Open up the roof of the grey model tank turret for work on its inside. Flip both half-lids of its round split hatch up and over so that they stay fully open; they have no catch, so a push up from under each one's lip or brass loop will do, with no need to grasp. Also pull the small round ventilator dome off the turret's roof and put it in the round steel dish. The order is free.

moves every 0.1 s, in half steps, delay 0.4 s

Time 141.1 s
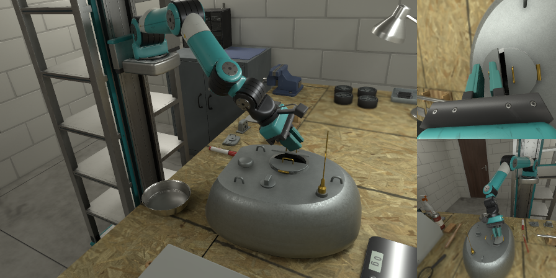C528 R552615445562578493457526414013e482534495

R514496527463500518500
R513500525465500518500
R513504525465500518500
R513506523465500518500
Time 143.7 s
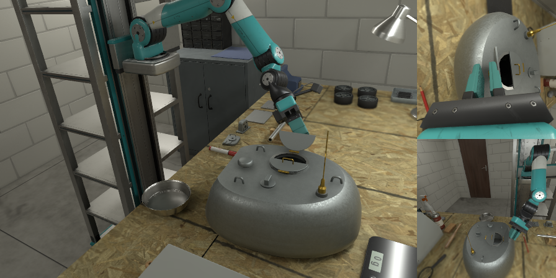C528 R560617461530563429466437430013e511525527

R461468484530506498500
R458488458534506498500
R459504444534506498500
R460516434532506496500
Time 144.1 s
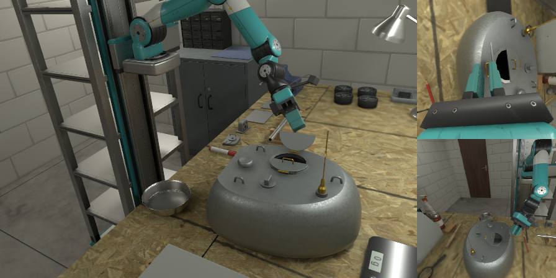C528 R558611465530565430465440429013e509517530

R464522436526504497500
R473520451518504499500
R482514469510502499500
R493504486504500500500
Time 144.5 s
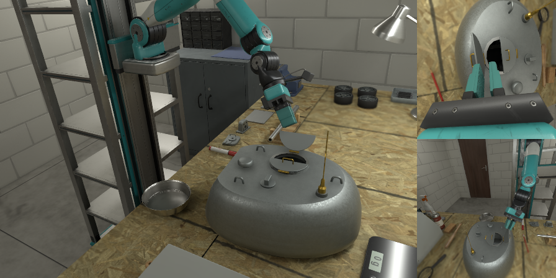C528 R549608458528579445460457419013e499510521

R496502494502500500500
hold
hold
hold
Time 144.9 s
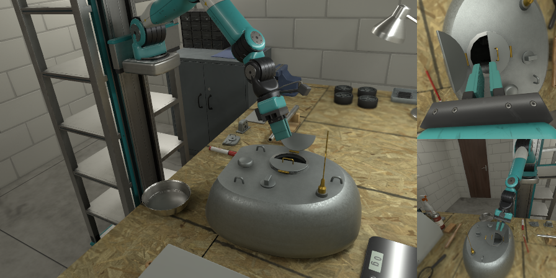C528 R544611448527586456458470415013e494514512

hold
hold
R502498502
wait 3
R504504496498500496500
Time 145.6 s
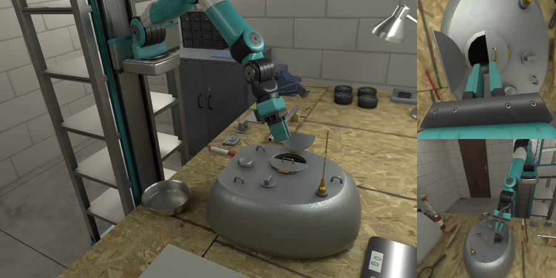C528 R543612447528586457458471414013e493514511

R510512491496498492500
R517524485493496484500
R525532481491494480500
R523536477493494484500
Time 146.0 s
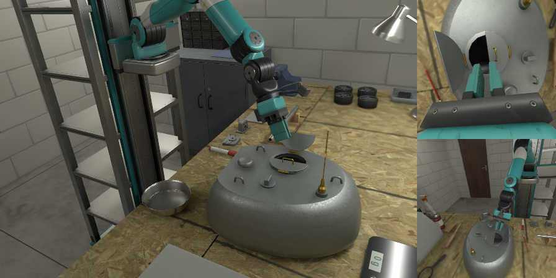C528 R544611447528586457458470414013e493514512

R519532477496496492500
R513526481498498496500
R507516488
R502498492
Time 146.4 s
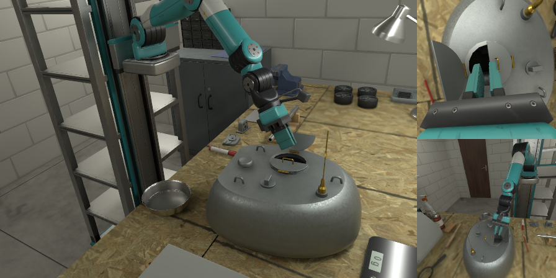C528 R547617444538580453457471415013e493519509

R498484492
R493476488
R491476484
R489476479
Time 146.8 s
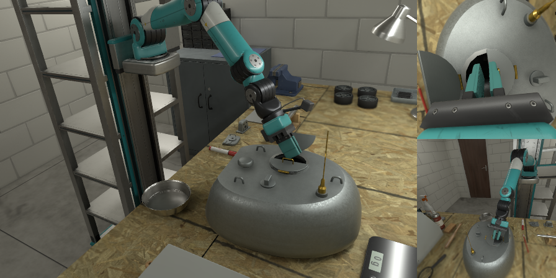C528 R550621440541578453457471414013e494527506

R489478475
R486478473
R486480471
R484482471
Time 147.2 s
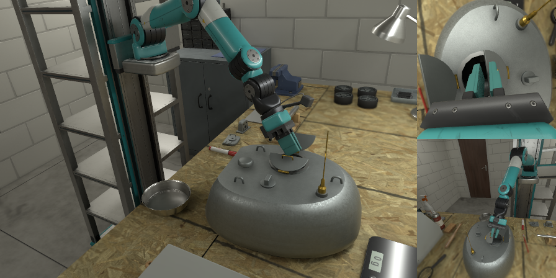C528 R549617438541578453457471414013e493524506

R484484471
R484488469
R484494469
R484502469
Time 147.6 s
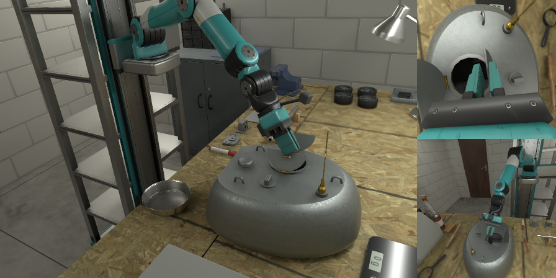C528 R546612432540578453457471414013e490523504

R486506473
R489508477
R489510483
R493508488
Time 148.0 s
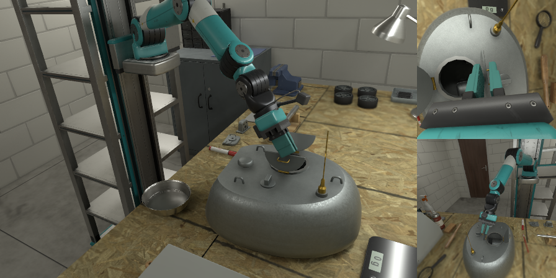C528 R542610426540578453457471414013e486525501

R500502496
hold
hold
R494492506502500502500
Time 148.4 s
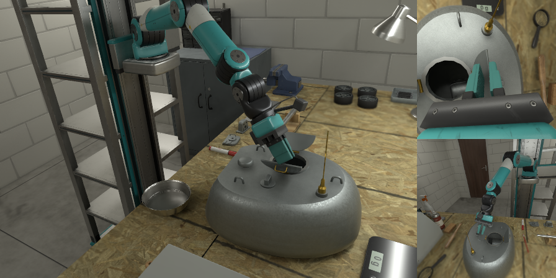C528 R540612421540578453457471414013e485529498

R487484511506502504503
R475472519513502509500
R466468530519504515505
R460472536523504519500
R458488540525504521508
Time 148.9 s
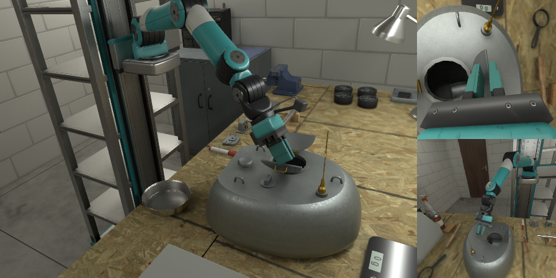C528 R540612421540579453457471414013e484528498

R458504540527504523500
R460512538529506522512
R462522536529506522500
R462528536527504521514
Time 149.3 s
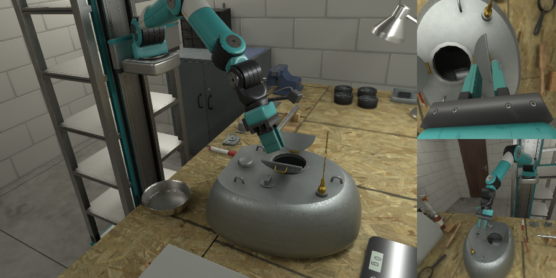C528 R533606427532587462458477412022e482520500

R464536536527504521500
R468540532525504521507
R475534525521504517500
R483524519515502511500
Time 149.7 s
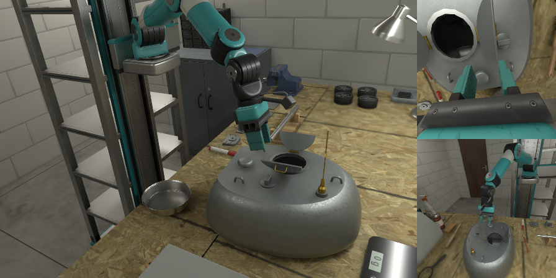C528 R525608435516597480457488410042e482518501

R490512509
hold
hold
hold
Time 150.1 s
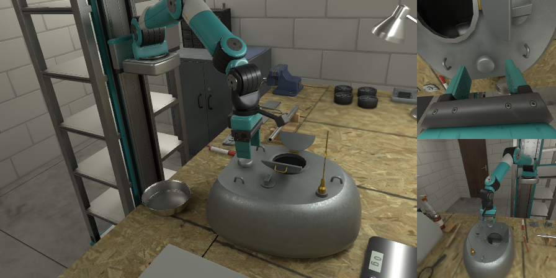C528 R519616441502600497456498410063e483524499

hold
R498506502
R498516502500500500496
R496530502
R496538502
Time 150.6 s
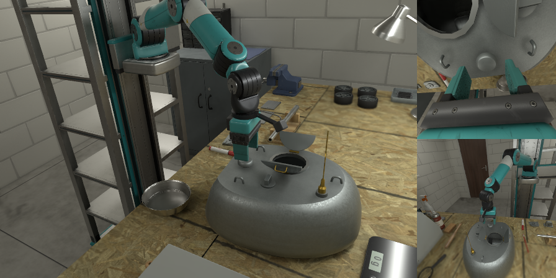C528 R517617442500600500455500411063e483525499

R498532502
R500522500
R500512500
R500504500500500500497
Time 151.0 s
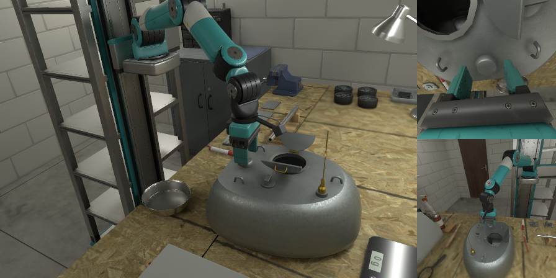C528 R517621443500600500455500411059e483527498

R500498500
R500498500500500500460
R500500500500500500460
R500500500500500500490
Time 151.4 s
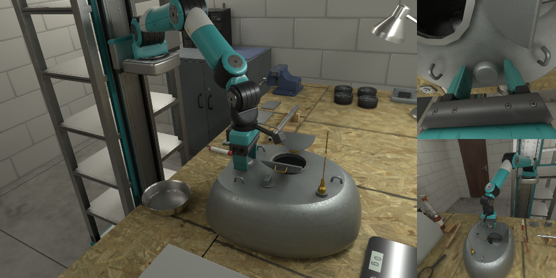C528 R517626443500600500455500411059e484530497

R500500500500500500490
R500500500500500500490
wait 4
R500492500
R500484500
R500470500
R496456502
R476452505
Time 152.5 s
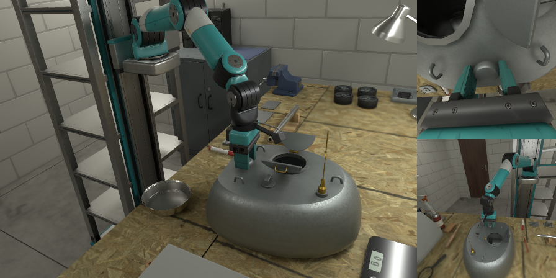C528 R517626443500600500455500411043e484530497

R451448511
R421466514
R401494519
R387508522
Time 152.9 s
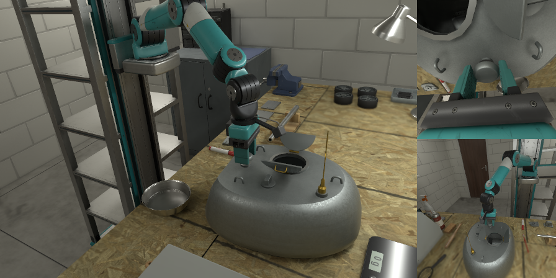C528 R516620443500600500455500410043e483526498

R389512522
R393522522
R393530520
R403544519
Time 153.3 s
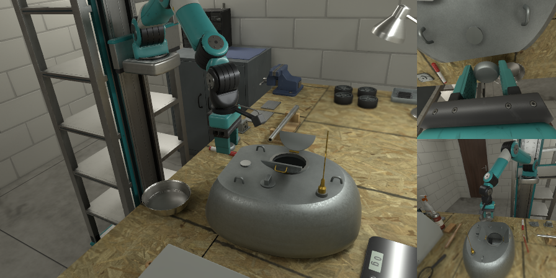C528 R502614446500600500455500410043e475514499

R409560517
R423576514
R435586514
R451590511
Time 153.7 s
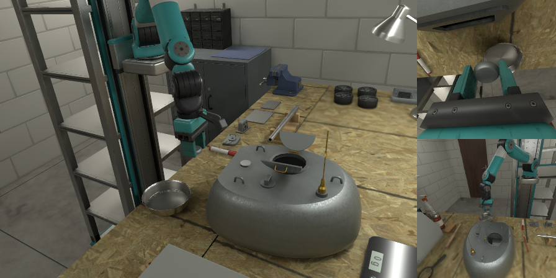C528 R479618450501600500455500410043e463508498

R466584506
R482564503
R490542503
R496518500
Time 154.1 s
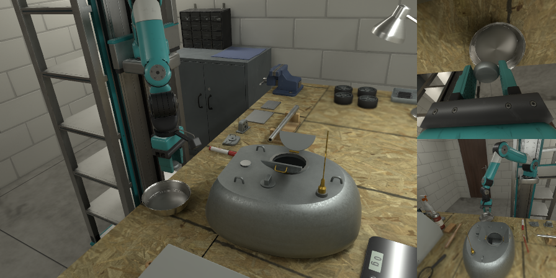C528 R462633453500600500455500410043e455516492

hold
hold
hold
R500506496
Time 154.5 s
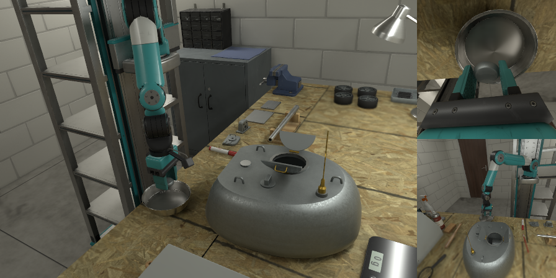C528 R457647454500600500455500411043e452526487

R499516490
R497530482
R497540478
R497542484
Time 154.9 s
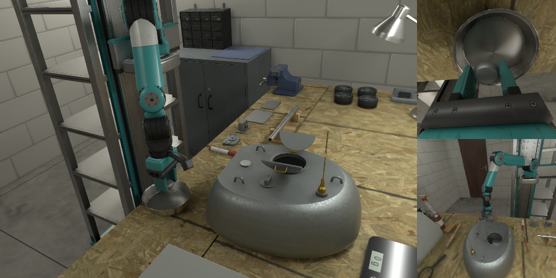C528 R457648454500600500455500411043e452527487

R500534494
R500524498
R500518498
hold
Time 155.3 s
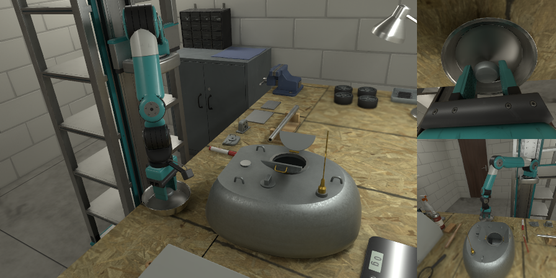C528 R456655451500600500455500411043e452534485

hold
hold
R500500502
R500500502500500500514
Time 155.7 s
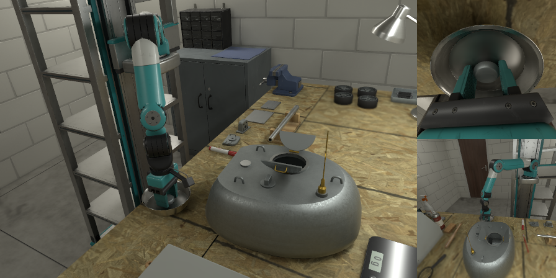C528 R456660450500600500455500411043e452540484

hold
hold
hold
R500498500
R500490500
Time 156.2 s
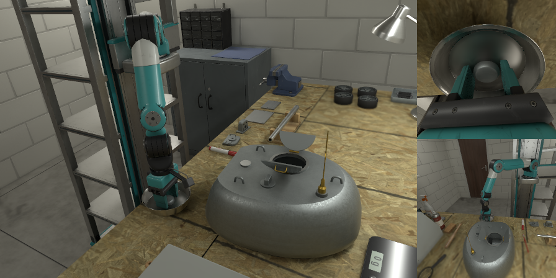C528 R456660450500600500455500411057e452540484

R500480500
R500460500
R500442500500500500512
R500426500
R500418500500500500521
R500420500
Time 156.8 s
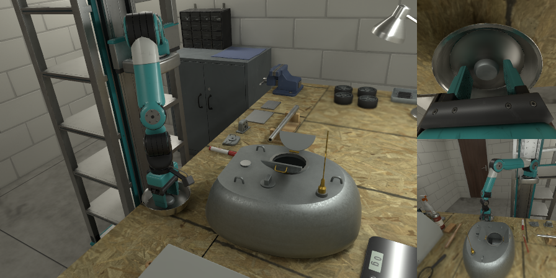C528 R456658450500600500455500411057e451538484

R500430500500500500506
R500452500
R500470500
R500486500
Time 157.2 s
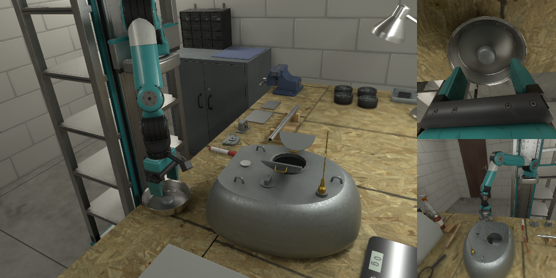C528 R456644450500600500455500411088e451525487

hold
hold
hold
hold
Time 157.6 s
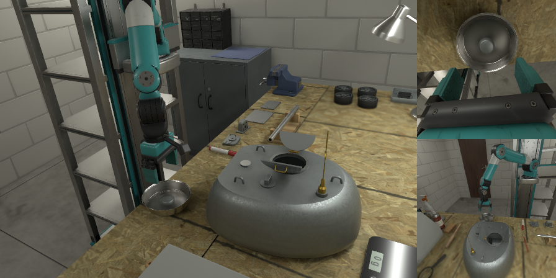C528 R456633450500600499455500411094e451516491

hold
hold
hold
hold
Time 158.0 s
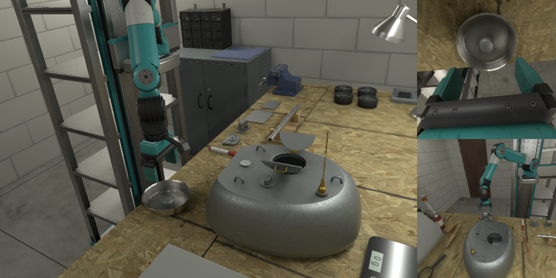C528 R456632450500600500455500411094e451516491

hold
hold
hold
hold
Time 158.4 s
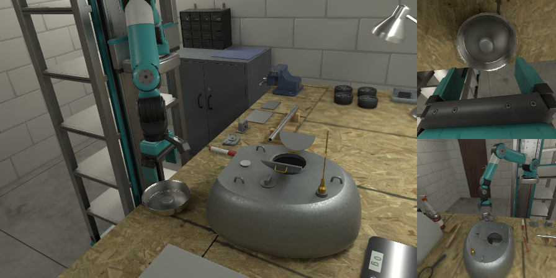C528 R456632450500600500455500411094e451516491

done
